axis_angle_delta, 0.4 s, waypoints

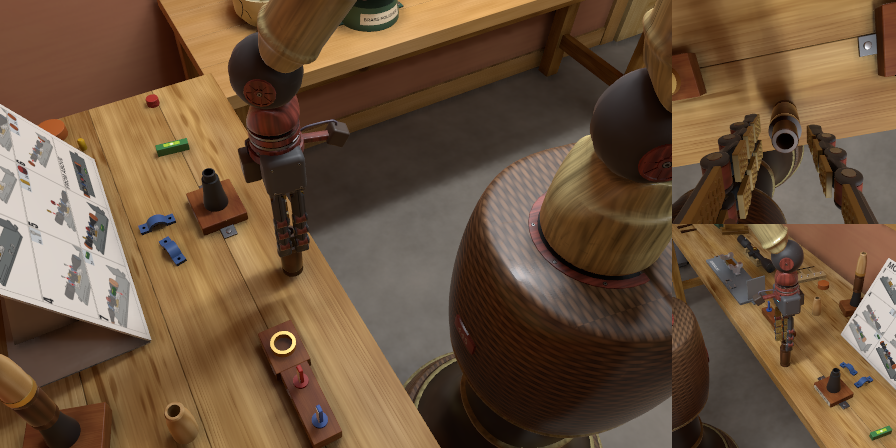R 425 -177 962, -1 0 -100, 0 -100 0, 43. Camera 521 362 1632, -19 -60 -77, -95 32 -1

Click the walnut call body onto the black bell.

position: -0.1 0.0 -0.6; rotation: 0.01 -1.00 -0.03 0.3; gripper: 4.0
